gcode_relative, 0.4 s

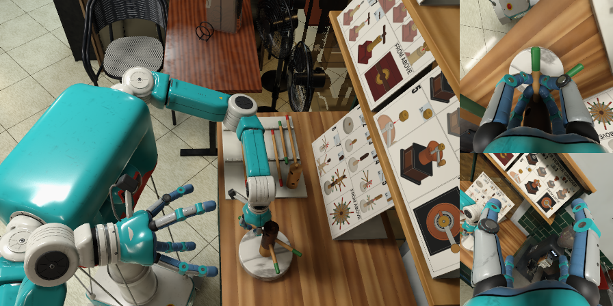R 422 -203 1489, 78 58 -24, 58 -81 -8, 126, tips 0 -73 123, 72 0 123, 0 72 123, -72 0 123. L 474 86 987, 0 1 -100, -47 88 1, 13, tips 0 13 122, 14 0 122, 0 -14 122, -13 0 122. Base. Camera 543 -461 2054, -17 59 -79, 95 31 2

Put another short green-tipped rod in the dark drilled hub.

T2 G91 G1 X0.0 Y0.0 Z0.0 A0.0 B0.0 C0.0 S21.3
T2 M100 (thumb) 0.0 12.1 2.8
T2 M100 (index) 15.4 0.0 4.9
T2 M100 (middle) 0.0 -15.4 4.8
T2 M100 (ring) -15.8 0.0 5.0
